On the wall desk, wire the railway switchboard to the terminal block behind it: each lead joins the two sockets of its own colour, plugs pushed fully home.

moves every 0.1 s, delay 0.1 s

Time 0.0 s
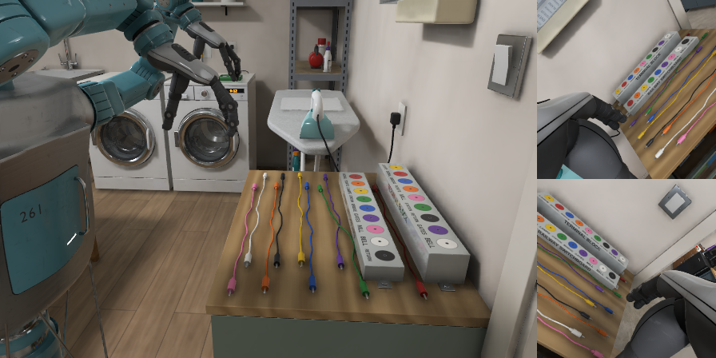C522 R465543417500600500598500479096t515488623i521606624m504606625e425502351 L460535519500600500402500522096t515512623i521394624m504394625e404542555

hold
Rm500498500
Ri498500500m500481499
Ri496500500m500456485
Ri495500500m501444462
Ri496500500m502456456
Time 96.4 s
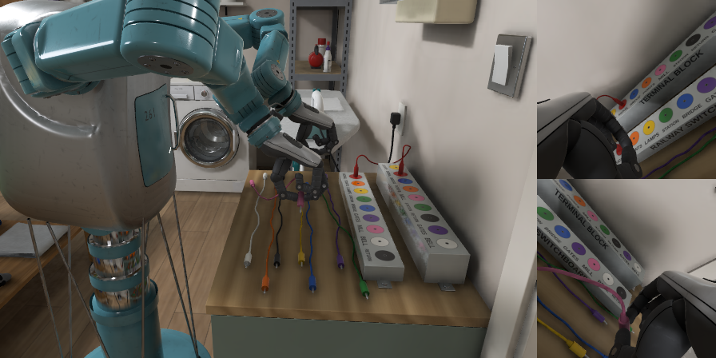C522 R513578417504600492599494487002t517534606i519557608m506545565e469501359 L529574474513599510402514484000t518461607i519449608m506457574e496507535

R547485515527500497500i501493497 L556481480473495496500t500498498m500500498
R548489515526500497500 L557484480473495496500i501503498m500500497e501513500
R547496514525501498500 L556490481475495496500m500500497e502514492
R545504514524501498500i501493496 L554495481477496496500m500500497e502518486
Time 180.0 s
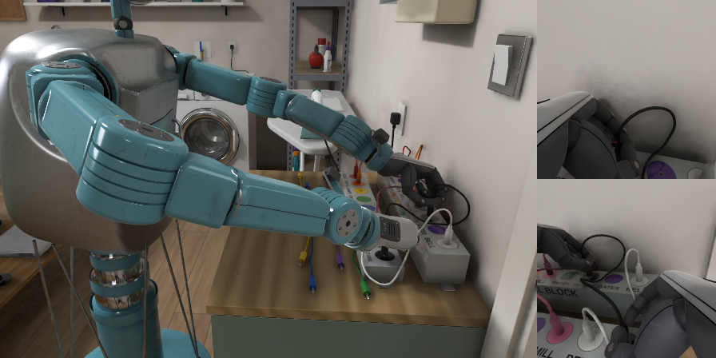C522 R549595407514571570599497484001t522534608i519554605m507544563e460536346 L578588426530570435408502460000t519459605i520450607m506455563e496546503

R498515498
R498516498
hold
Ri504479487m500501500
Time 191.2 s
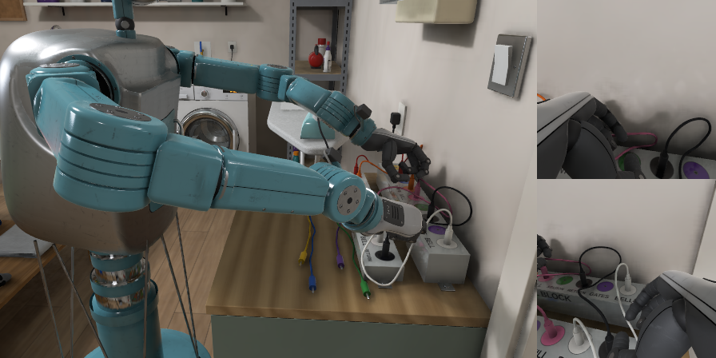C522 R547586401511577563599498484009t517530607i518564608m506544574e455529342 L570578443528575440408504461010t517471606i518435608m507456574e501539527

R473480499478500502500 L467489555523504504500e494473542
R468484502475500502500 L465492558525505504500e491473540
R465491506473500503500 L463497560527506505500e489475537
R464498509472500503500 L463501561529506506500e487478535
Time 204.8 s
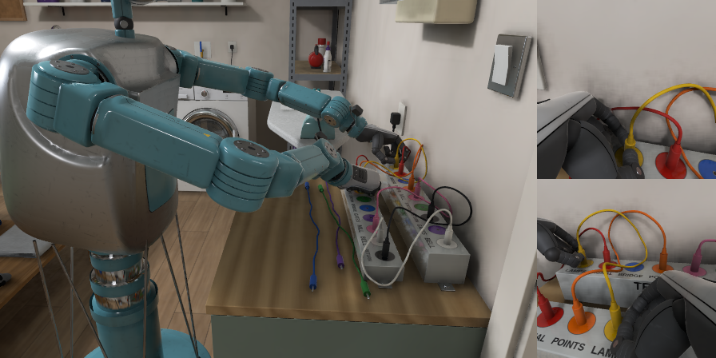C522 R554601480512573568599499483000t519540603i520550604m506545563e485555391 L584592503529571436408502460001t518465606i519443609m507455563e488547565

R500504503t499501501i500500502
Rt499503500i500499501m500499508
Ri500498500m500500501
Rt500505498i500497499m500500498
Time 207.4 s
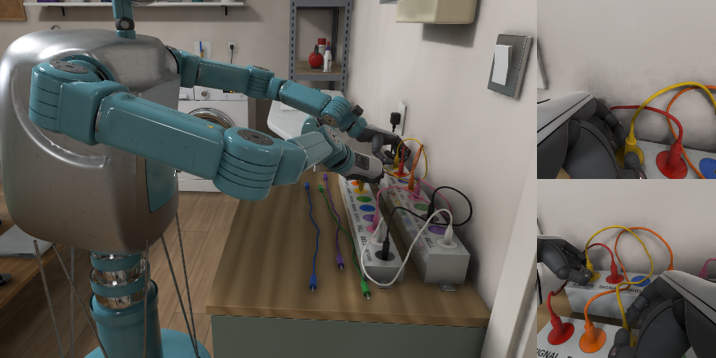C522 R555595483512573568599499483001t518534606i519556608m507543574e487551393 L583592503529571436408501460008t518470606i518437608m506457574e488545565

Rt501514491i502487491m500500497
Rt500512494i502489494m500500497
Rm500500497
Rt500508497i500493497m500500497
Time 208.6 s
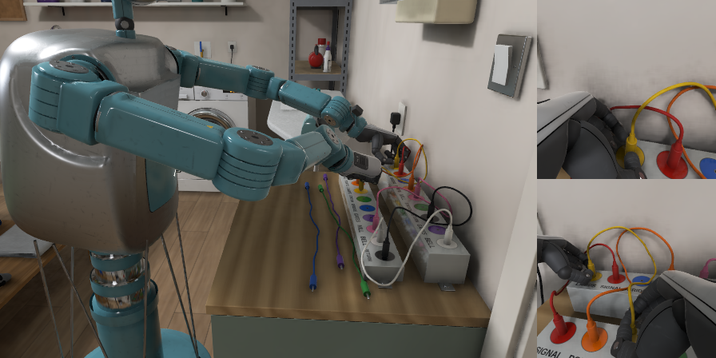C522 R555594483512572568599499484000t518540605i520549606m507544572e487551393 L583592503529571436408501460008t518470606i518437608m506457574e488545565

Rt503523483i505480483m500500497
Rt503523483m500500497
Rm500500497
Rm500500497
R501506498m500500497
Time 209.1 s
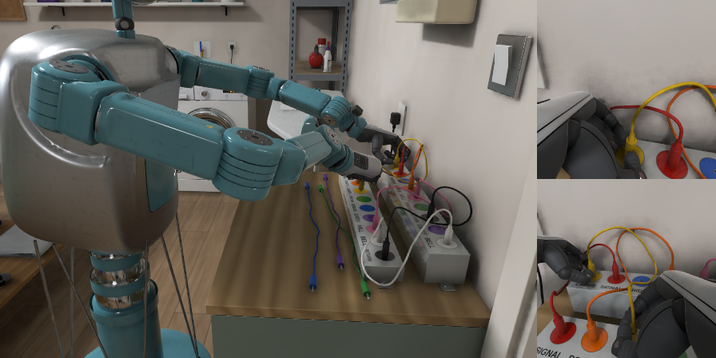C522 R555594483512572568599499484000t518540606i520549607m507544567e487551393 L583592503529571436408501460008t518470606i518437608m506457574e488546565

R501507500m500500497
R501509500
R501510500m500501498
R500510499
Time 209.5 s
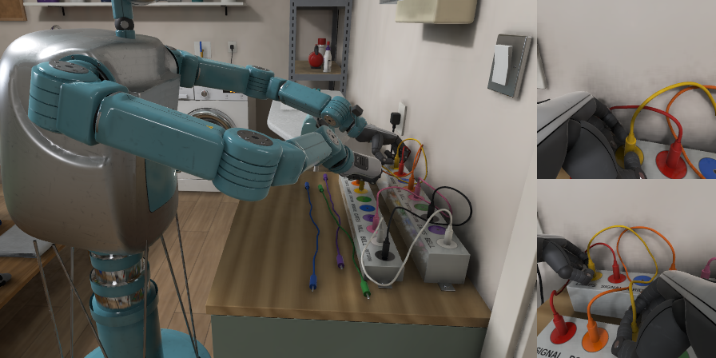C522 R555595484512572568599499483000t518541606i520549607m507544564e487552393 L583592503529571436408501460008t518470606i518437608m506457574e488545565

R500510497
R501506496t503524482i505479482
R501506496
R501506496
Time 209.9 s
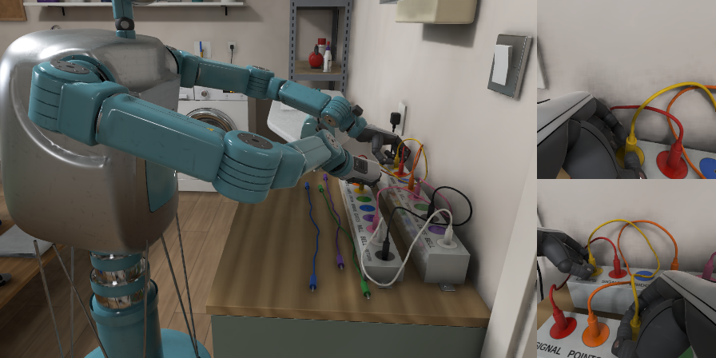C522 R555597484512572568599499484000t518541606i520550607m507545563e486553394 L583592503529571436408501460008t518470606i518437608m506457574e488546565

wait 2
R501502497
R500501498t503518487i504485487m500500502
Rt501504497i501499496m499500506
R501501498t500492500i499511500m499500507
R501498496t499489502i498513501m500499505
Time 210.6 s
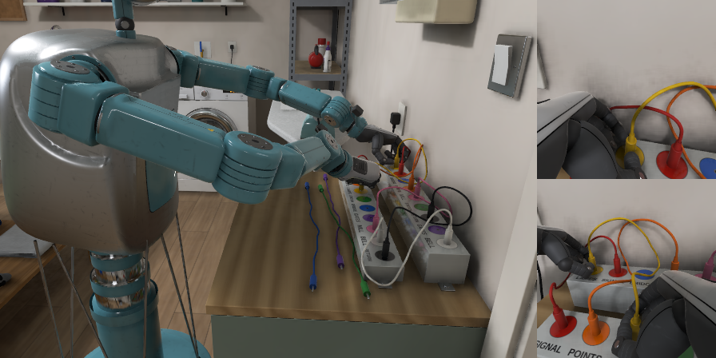C522 R555598484512573568599499484000t518541606i520550607m507544565e486553394 L583592503529571436408501460008t518470606i518437608m506457574e488546565

R501494493t499490502i498512501m500500505
R501491493t499495500i498508500m500499505 L500500500
R500491495i500502500
R500494497m500500502
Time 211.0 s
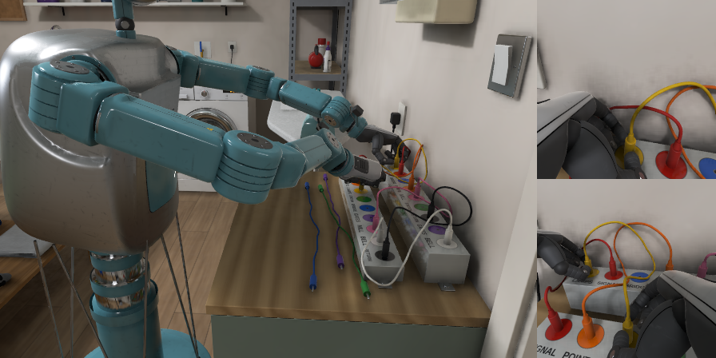C522 R555596482512573568599499483008t518531607i518564608m506544572e486552392 L583592503529571436408501460008t518470606i518437608m506457574e488545565

Rm500500501
Ri500499500
hold
Rt500502500i500497500
R500501501t500504500i500495500
hold
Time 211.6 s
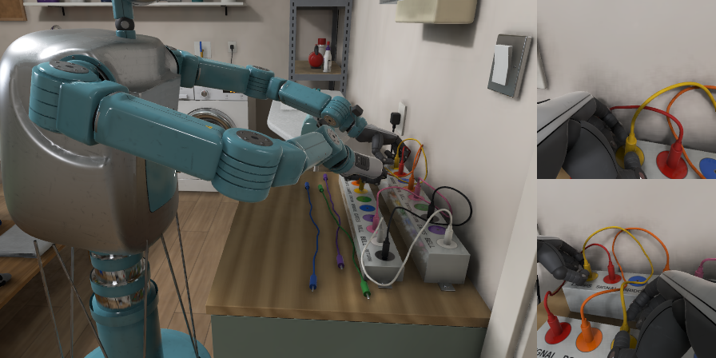C522 R555594481512573568599499483007t517531606i518563608m506543574e486551391 L583592503529571436408501460008t518470606i518437608m506457574e488545565

R500501501t500503500i500495500
Ri500495500
Rt500502500i500495500
Rt501501499i501496498
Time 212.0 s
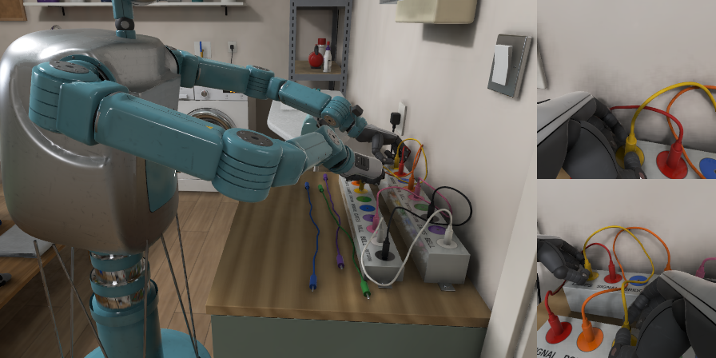C522 R555595482512573568599499483001t517534607i518558608m506543574e486551392 L583592503529571436408501460008t518470606i518437608m506457574e488545565

R500502501t502512493i503488492m500500497
Rt503520486i505481485
R499503501t503523484i505479483m500500497
R499504501t503525483i505478483m500500497
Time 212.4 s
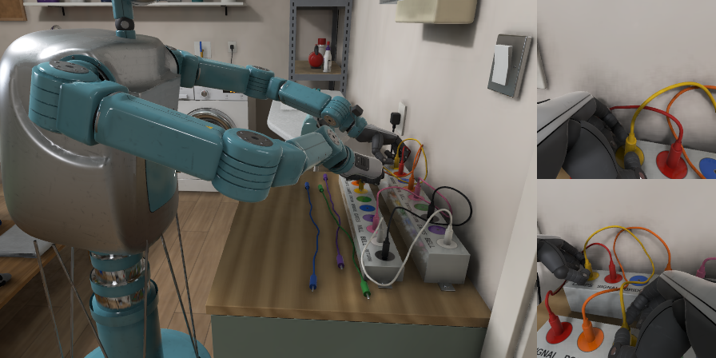C522 R555595482512572568599499483001t518534606i519557608m506543572e486551392 L583592503529571436408501460008t518470606i518437608m506457574e488545565

Rm500500497
R500504500i505478484m500500497
Rt502525481m500500497
hold
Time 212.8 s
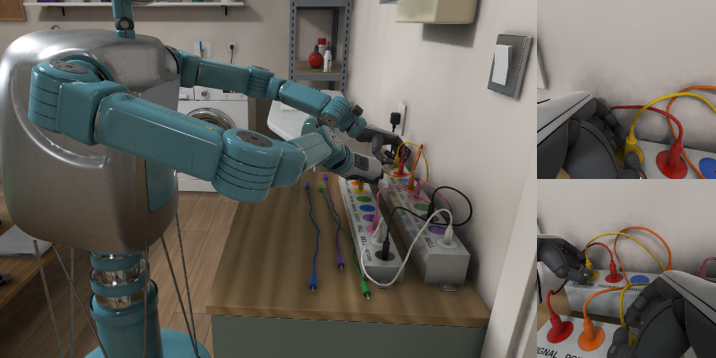C522 R555595482512572568599499483001t520534608i519556607m506543569e486552392 L583592503529571436408501460008t518470606i518437608m506457574e488545565

Ri505479485m500500497
R500504500
R500505500t501526480m500500497
R500507500t501527480i505478484m500501498
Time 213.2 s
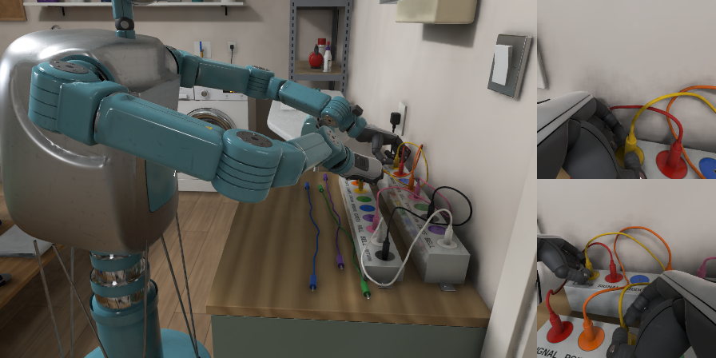C522 R555595482512572568599499483001t520534608i519555607m506543565e486552392 L583592503529571436408501460008t518470606i518437608m506457574e488545565

R499508499
R499510499
R499511499
R499513499
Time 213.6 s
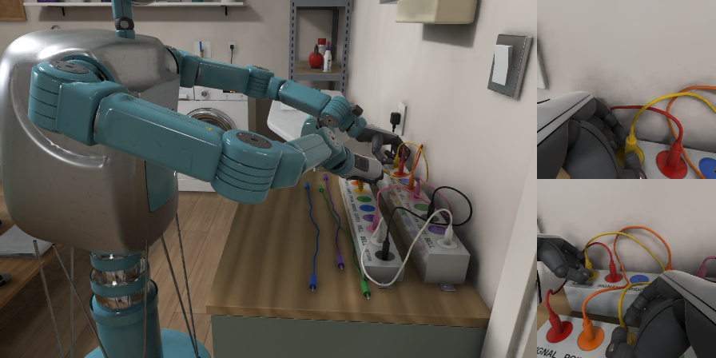C522 R555595482513572568599499483001t522534608i519555606m506544564e486552392 L583592503529571436408501460008t518470606i518437608m506457574e488545565

R499514499
hold
Ri504479487m500501499
hold
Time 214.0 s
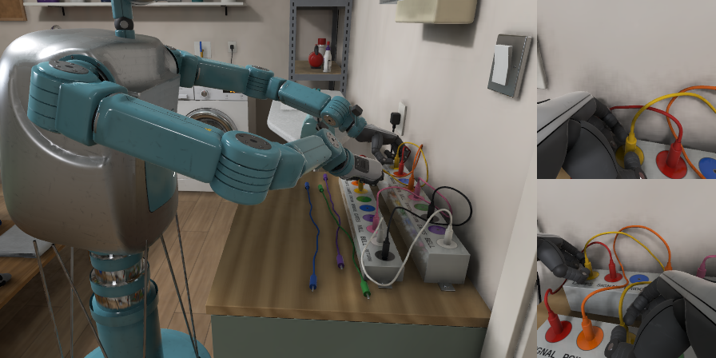C522 R555596482513572568599498484000t523534608i519555605m506544564e486553392 L583592503529571436408501460008t518470606i518437608m506457574e488545565

hold
R499513499
hold
R500514498
hold
R500515498
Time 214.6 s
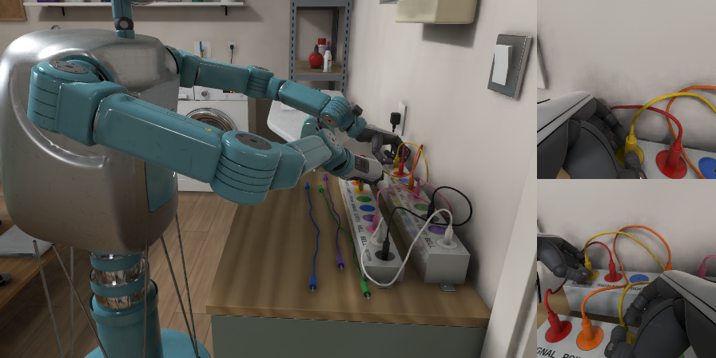C522 R555596482513572568599498484001t523534608i519555605m506545563e486553392 L583592503529571436408501460008t518470606i518437608m506457574e488546565

R499513499
R499512499
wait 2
R499508499t499523484i504480487m500499501 Lt499501500i499499500
R499503500t497513491i501491495m500499505 L500500500
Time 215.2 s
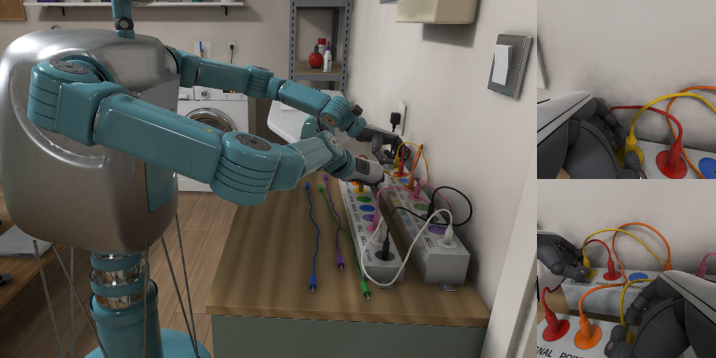C522 R556597482513572568599498483000t523535607i519555606m506545563e486553392 L583592503529571436408501460008t518470606i518437608m506457574e488545565

R499502500t496500498i499504500m500497508 Li500499500
Rt495495499i499510501m500499506 L500499500
R500501499t494493500i498511502m500500507 L500499500
R501499497t495493501 L500498501
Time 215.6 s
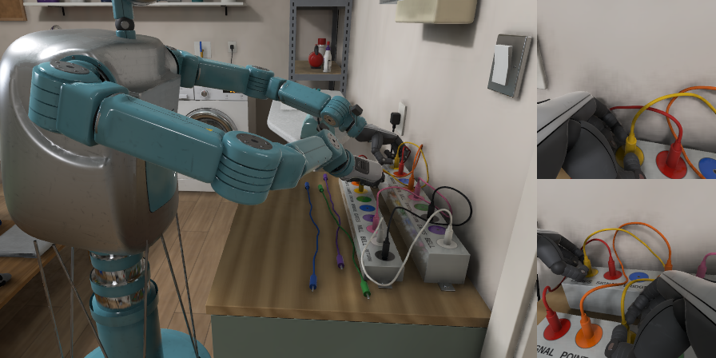C522 R555597482512572568599499483001t521534606i519558606m506543569e486553392 L583592503529571436408501460009t517470606i518436608m506457574e488545566

R500494495t498497500i500502500 L499494504
R498489492i500499500m500500502 L496490508
R496481485t500501500 L493484510
R494475477499500500500t501501500 L490479511501501500500
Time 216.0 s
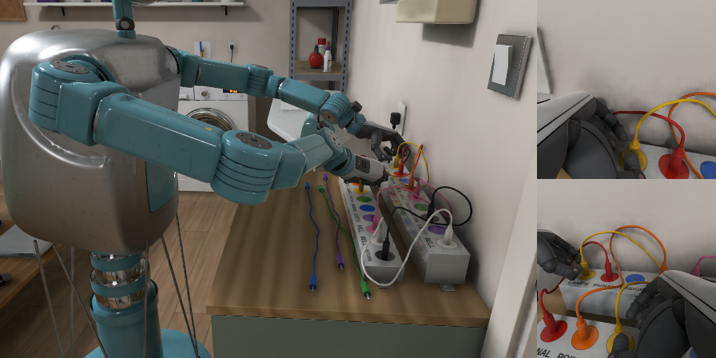C522 R555595480512573568599499483011t517528607i518565608m506543574e486551390 L582589505529571436408501460009t517471606i518436608m506457574e487544567

R489472468493499500500 L484475511507502501500
R484473461486499501500 L476475510514503503500
R480476453481500502500 L467477508519504504500
R476480447477500503500e490459469 L461481506523505504500e491475512
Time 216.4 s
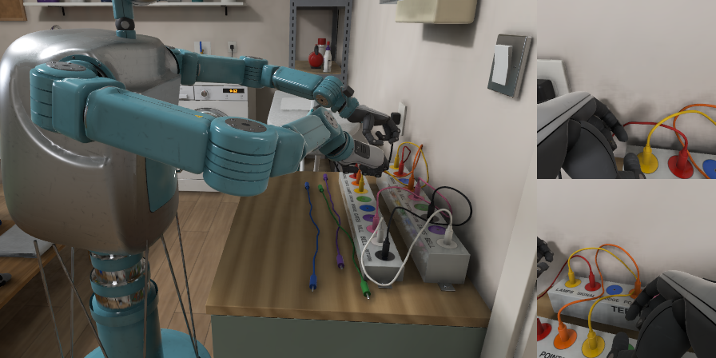C522 R550584466512579560599498483010t518529607i517565608m506543574e484542377 L576580510527578443408504462009t517471606i518436608m506457574e483537574

R473485442474499503500e487460471 L455486503526505504500e494476508
R471489439471499503500 L451492500529505505500e497480504
R470495437469500503500 L449501497530506506500e504485495
R469500436468500504500 L449508494531506506500e510487488
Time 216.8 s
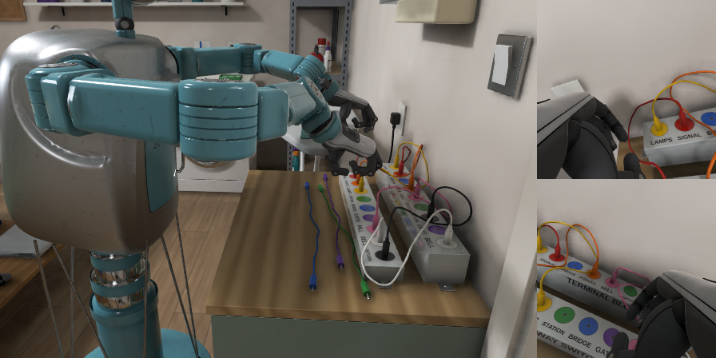C522 R537577438509597523599494485010t518529607i517565608m507543574e477523362 L554574513518596479404512473009t517471606i518436608m506457574e481526578

R469506437468500504500 L451515493532506506500
R470511439468500504500 L454520493533506506500
R472517443468500503500 L460527493532506505500
R474523447469499503500 L467531493531506505500e527505459
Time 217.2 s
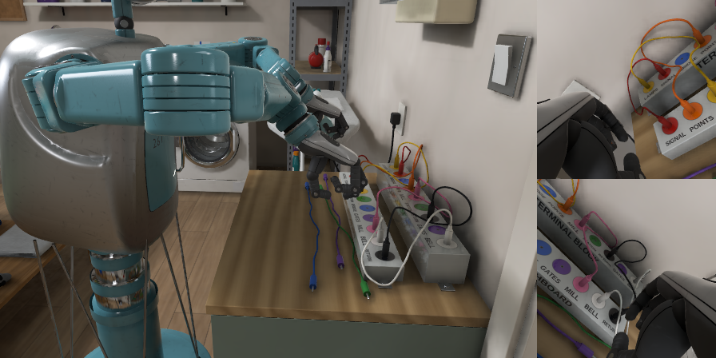C522 R525579413505598483599493487010t518529607i517565608m507543574e472518357 L535579513512598518402514486009t517471606i518436608m506457574e486524571

R478529455471500503500 L475534493529506505500e525510456
R482533464473500503500 L481534494526505505500e522508453
R487535476476500503500 L488532496523504504500e518504455
R492534485480500502500 L494527498520503503500
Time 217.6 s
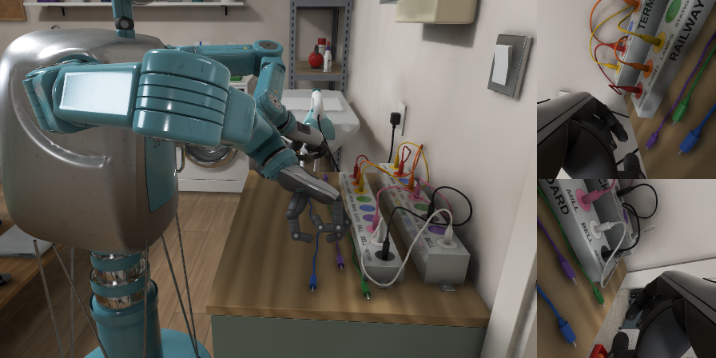C522 R515590392501583444599493491010t518529607i517565608m507543574e472521356 L523593512510582556401511501009t517471606i518436608m506457574e496528553

R496527493486500501500 L497521499514502503500
R498520498491500501500 L498515500508502502500
R499511500 L499507500
hold
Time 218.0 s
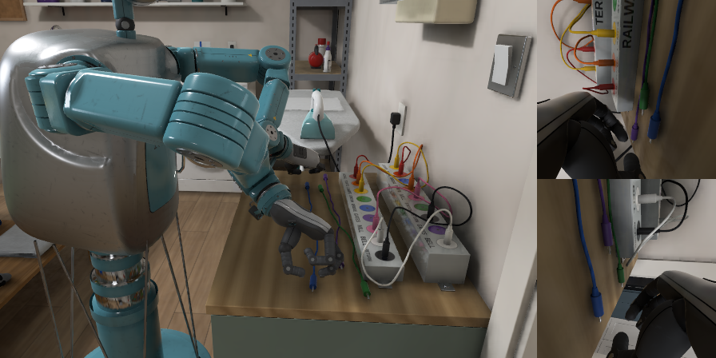C522 R513601387499569427599493492010t518529607i517565608m507543574e478529364 L522601512510568572400507506009t517471606i518436608m506457574e500532541

L500501499
hold
R501501502500501500500 L501502498
R504507512500504500500 L502508489
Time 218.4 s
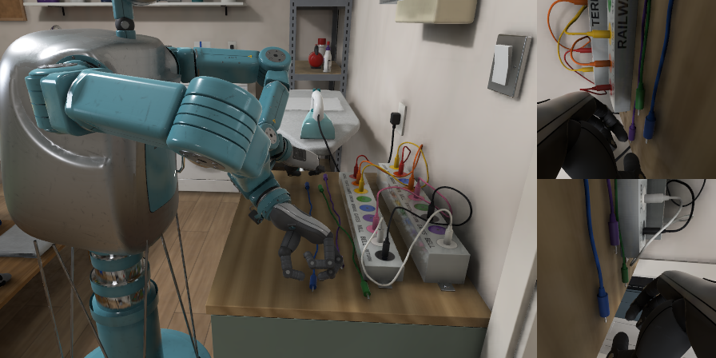C522 R513602387499568427599493492010t518529607i517565608m507543574e479530364 L522602512510568573400507507009t517471606i518436608m506457574e500532541

R506514522500508500500 L504516480
R504516518500506500500 L503517484
R501513508 L501513494
R499508501 L500508500
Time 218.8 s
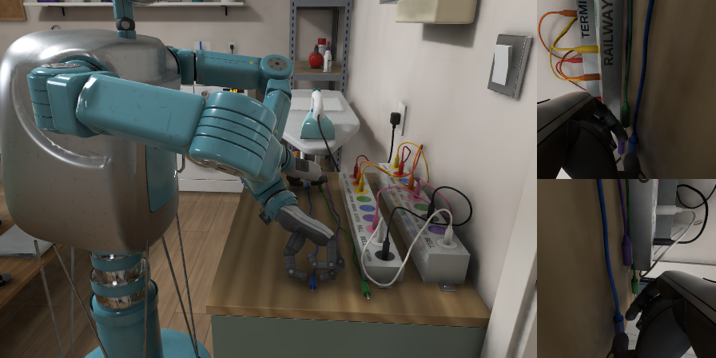C522 R514608394493568427599493484010t518529607i517565608m507543574e483536373 L523608506510568573400507507009t517471606i518436608m506457574e500538534

R500505500 L500507501
R501504500 L500507501
hold
hold
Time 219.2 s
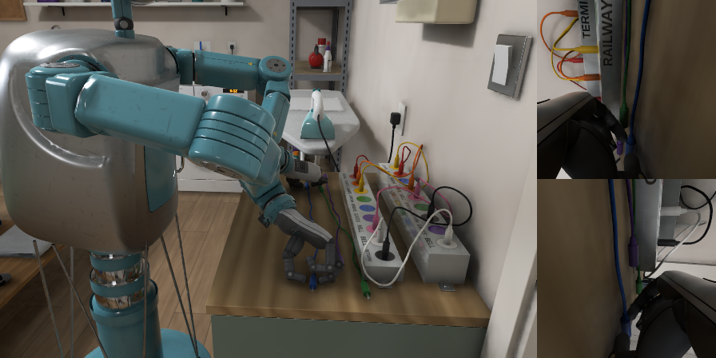C522 R514609394494568427599493485010t516529606i517565608m507543574e483536373 L523608506511568572401509507009t517471606i518436607m506457574e500538534

R501502499t502502501i501497500 L499506501t500497500i500502500
Rt502504501i501495500 L498506501501500503500t500495500i500504500
Ri501495500
Ri500495500 Li500504501
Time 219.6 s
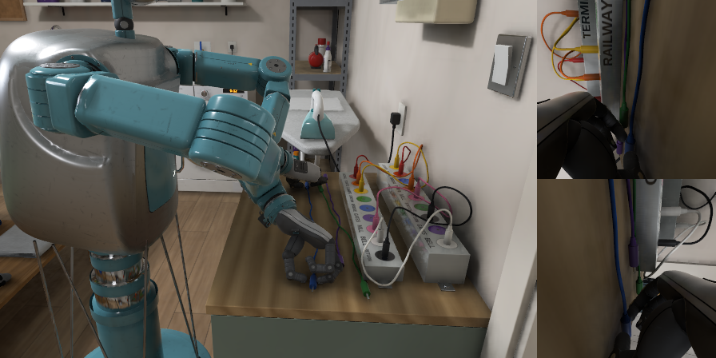C522 R514609394494568427599493485007t516531606i518562608m506543574e483536373 L522608506511568572401509506005t517468606i518438607m506457574e500538534

Rt501503500i500495500 Li500504501
Ri500495500 L501502501t501499500i501504500
R500499501t502503500i501495500 L500499499i501505500e501494497
R500494504t501499499i500498498 L500494497t501501500i500501499e501493496
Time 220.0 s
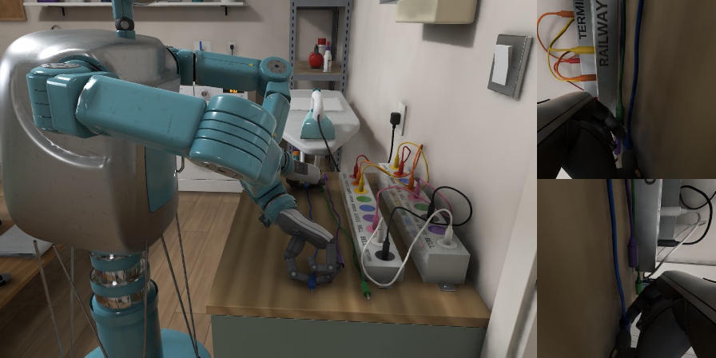C522 R514609394494568427599493485002t517534607i518558609m507543574e483536373 L522609506510568573400507507001t517466606i519441608m506457574e500538533

R502486510501500500500t501502498i501496497m500500498e505485510 L501486491t501498499i500503498m500500498
R504479517502500499500t501504497m500500497e507479513 L504477485498500500500t501496497i501503497m500500497
R506475523508500499500t500502499i500499499 L509471483491498499500t500498499i500501499m500500497e501476498
R510472526515499499500t500503499i500497499m500500497 L515468483485497498500t500497499i500503499m500500497e500469506
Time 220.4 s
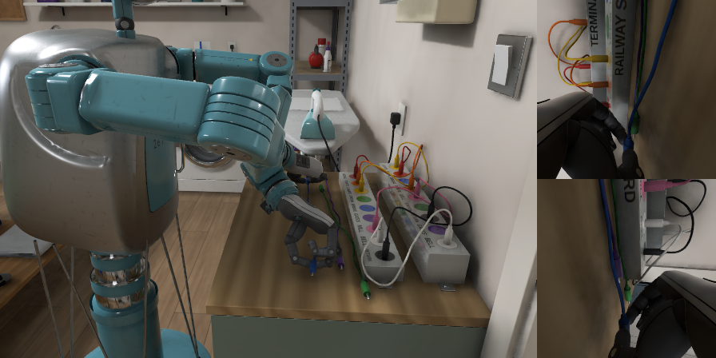C522 R516602399494570429599493485002t518534606i519557608m507543572e485531376 L523602501510570571400507506001t518466606i519442607m506457572e501535532

R514469528520499498500t500502499m500500497 L522465484480496497500m500500497e498472516
R516469531524499497500m500500497 L527464485476496497500m500500497e496480524
R520468534527499496500 L533463486473496496500m500500497e494484528
R522468535529499496500t500503498i501496498m500500497 L536463487471495496500
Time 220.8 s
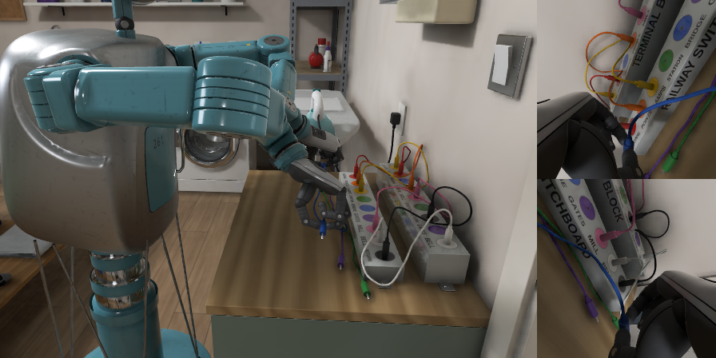C522 R522590413498589454598494484002t518534606i518557608m507543569e483524373 L533588493509588546401512497001t517466606i518442608m506457568e500523537

R524468536530499496500t500504498i501495498m500500497 L539464487470494495500t500496498i501504498m500500497
R526470537531499497500m500500497e495506490 L542466489469494495500i501505498
R528472538532499496500t500505497i501494497m500500497 L545468490468495495500t500495498m500499497
R530475539532499496500t500506497i501493496m500501498 L547470491468495495500t501494497i501506497
